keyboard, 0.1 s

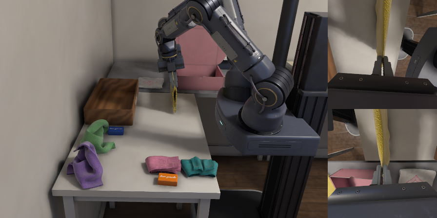R 60 463 1465, 21 98 0, -98 21 -1, 4. L 62 463 1252, 21 98 0, 98 -21 1, 4. Base. Camera 1371, 1 42 91, 100 -3 0

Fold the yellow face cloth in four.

R> a8 f2 x4 L> a8 f2 x4
